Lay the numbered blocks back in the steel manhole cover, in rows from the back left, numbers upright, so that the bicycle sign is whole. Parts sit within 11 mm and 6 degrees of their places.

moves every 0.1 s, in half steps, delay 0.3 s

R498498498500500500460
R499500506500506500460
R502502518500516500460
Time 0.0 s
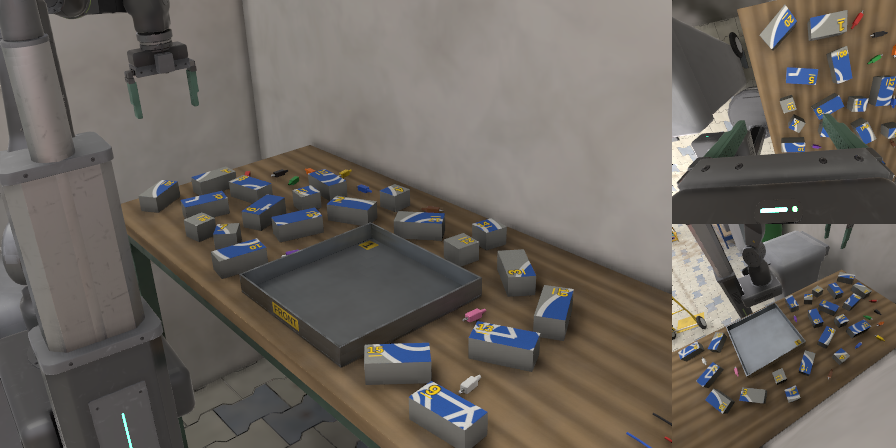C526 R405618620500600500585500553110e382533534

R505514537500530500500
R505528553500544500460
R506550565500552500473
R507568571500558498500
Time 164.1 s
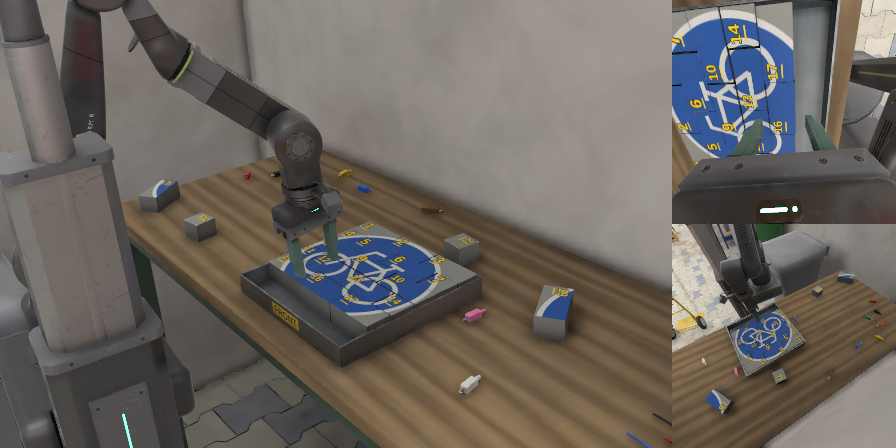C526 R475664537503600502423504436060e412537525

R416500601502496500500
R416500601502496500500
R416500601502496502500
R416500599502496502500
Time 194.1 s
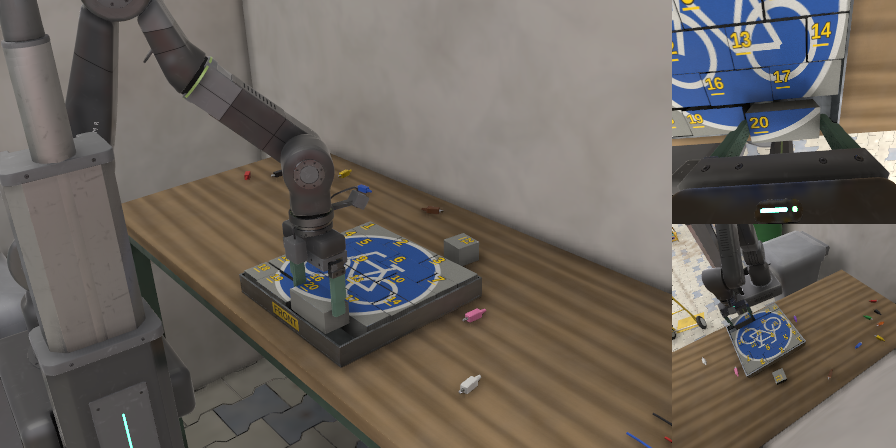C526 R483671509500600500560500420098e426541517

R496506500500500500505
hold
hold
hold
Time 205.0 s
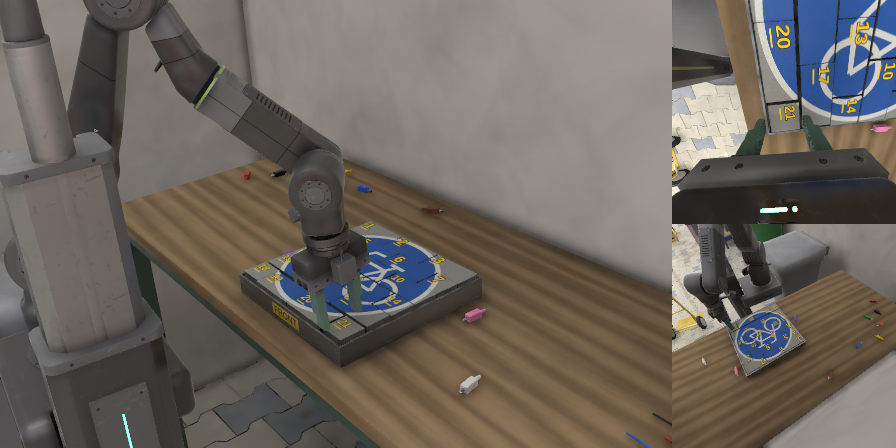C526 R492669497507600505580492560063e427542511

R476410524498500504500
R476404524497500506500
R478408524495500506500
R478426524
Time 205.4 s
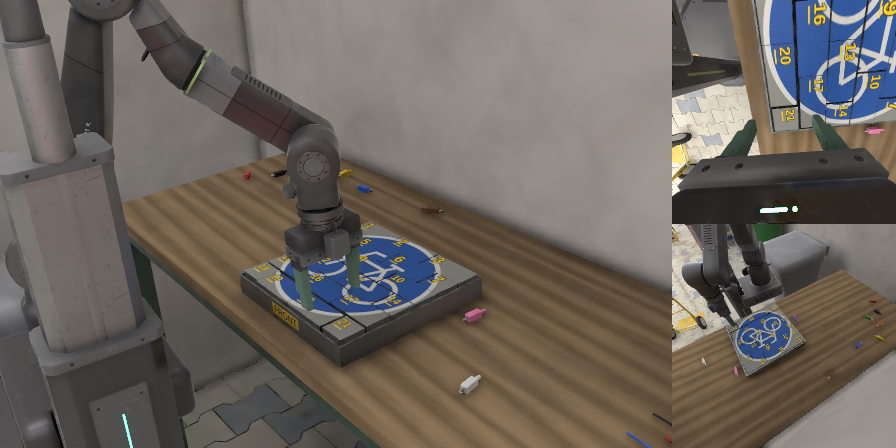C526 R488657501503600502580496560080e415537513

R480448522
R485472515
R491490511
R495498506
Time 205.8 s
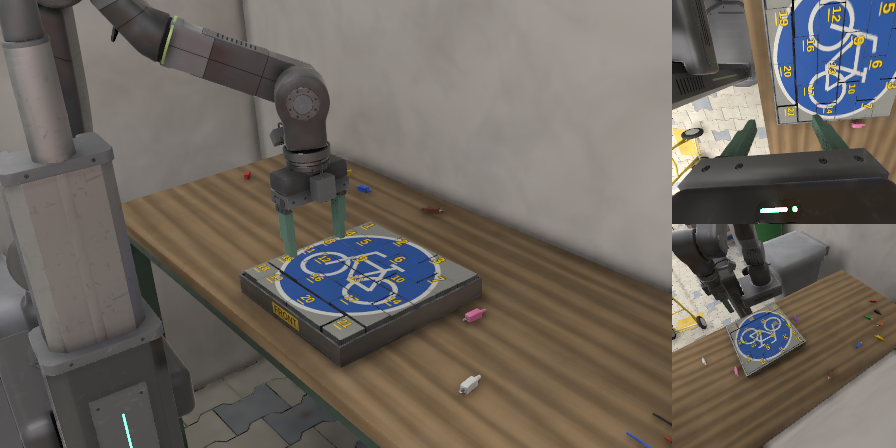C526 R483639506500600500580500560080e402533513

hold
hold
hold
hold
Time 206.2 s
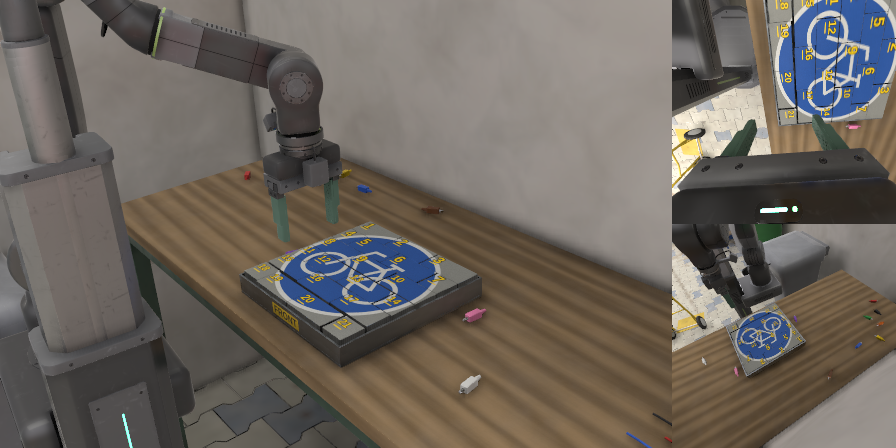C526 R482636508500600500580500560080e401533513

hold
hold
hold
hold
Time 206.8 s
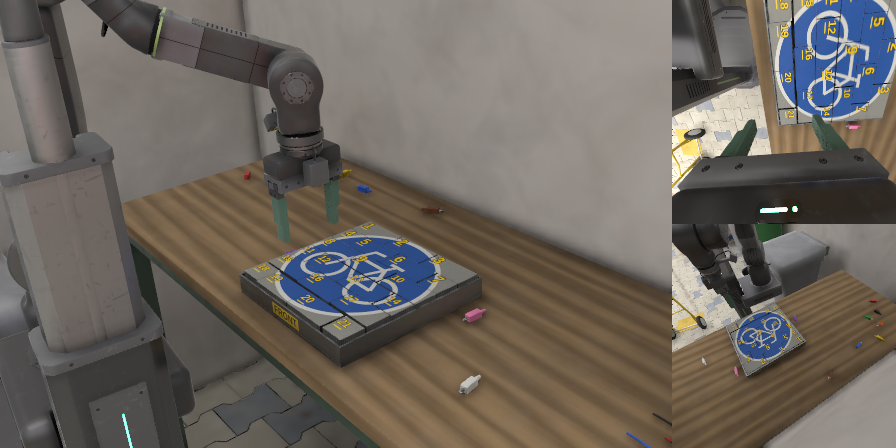C526 R482636508500600500580500560080e401533513

done
